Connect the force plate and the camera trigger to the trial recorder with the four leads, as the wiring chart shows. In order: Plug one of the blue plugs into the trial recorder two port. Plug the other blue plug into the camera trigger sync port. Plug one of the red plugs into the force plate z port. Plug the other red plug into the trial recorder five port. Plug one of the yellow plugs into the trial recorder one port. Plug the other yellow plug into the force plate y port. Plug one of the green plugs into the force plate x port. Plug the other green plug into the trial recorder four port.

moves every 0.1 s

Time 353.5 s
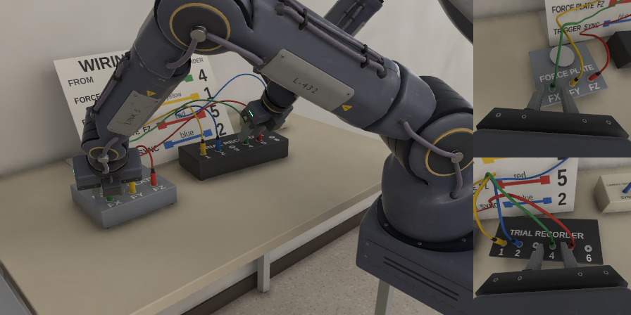C524 R507603518459577548576500565034e581499483 L438606451478577560594500535034e494510375

R513476486494500495500 L507473487493500498500
R516470484492500493500 L508467484489500496500
R517464483490500491500 L509463481487500495500
R516459483489500490500 L509458480485500495500
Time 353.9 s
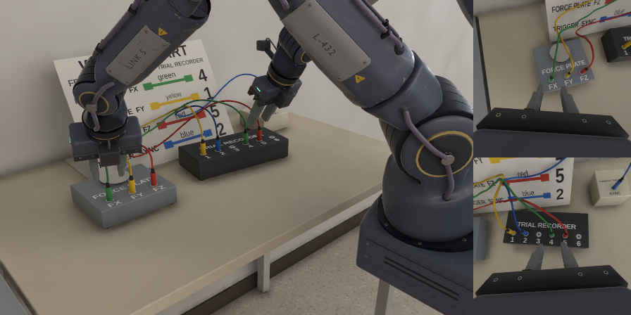C524 R513590511468587538576500565034e592491489 L441592444482586547594500535034e503496381

R515456483488500490500 L509456478484500494500
R513457485488500491500 L508458480486500494500
R510462488490500492500 L507464482488500495500
R508470491493499494500 L506472486492500497500
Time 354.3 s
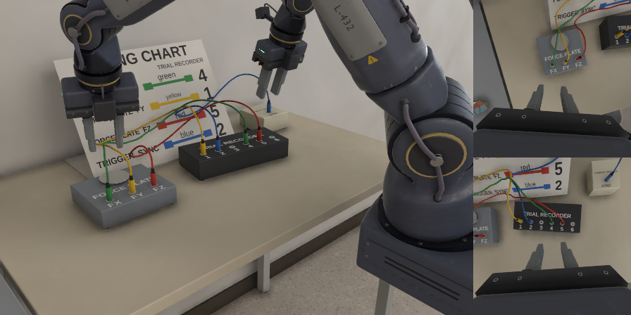C524 R518573505479595524576500565034e602487494 L444575436489595530594500535034e513487385

R506478494 L505479491496500499500
R505487496499500499500 L503488495
L502494498
hold
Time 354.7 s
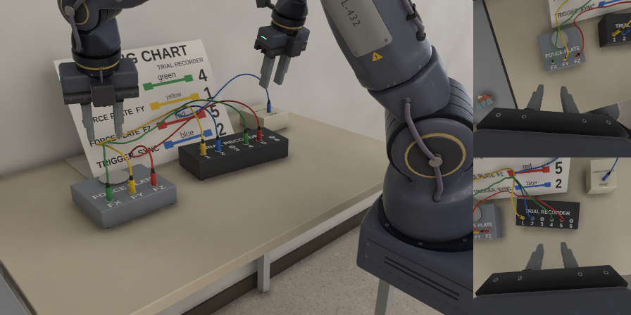C524 R519568504480595523576500565034e604485494 L445571434489596528594500535034e515485384

hold
hold
hold
hold
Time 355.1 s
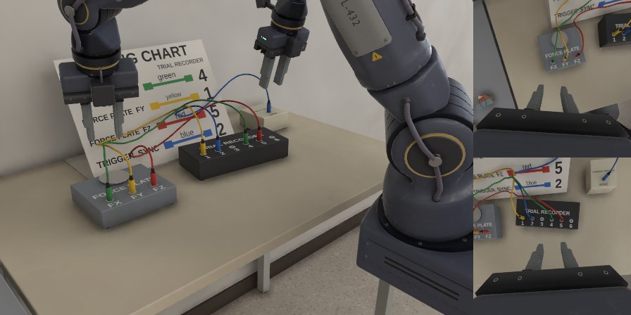C524 R519568504480595523576500565034e604486494 L445571434489595528594500535034e516485384

hold
hold
hold
hold
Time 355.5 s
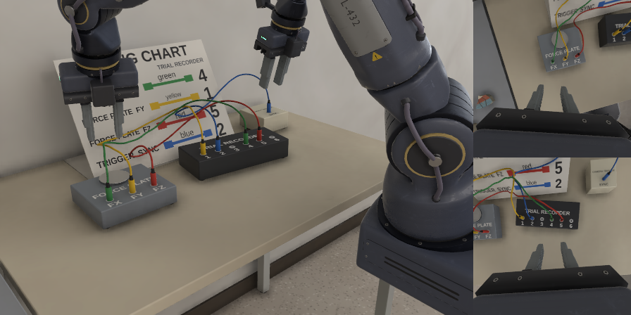C524 R519568504480595523576500565034e604486494 L445571434489595528594500535034e516485384

done
